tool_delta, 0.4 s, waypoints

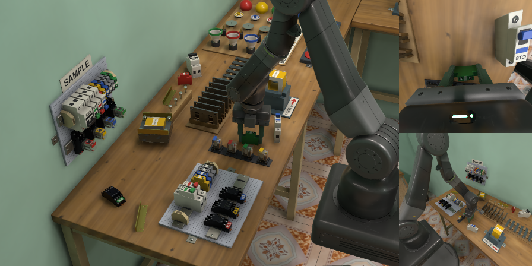R 127 1038 1250, 0 100 0, 98 0 -21, 51. Base. Camera 1058, -2 63 78, 100 3 0

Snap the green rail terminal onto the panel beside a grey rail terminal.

R500500489500500500490 B500500500
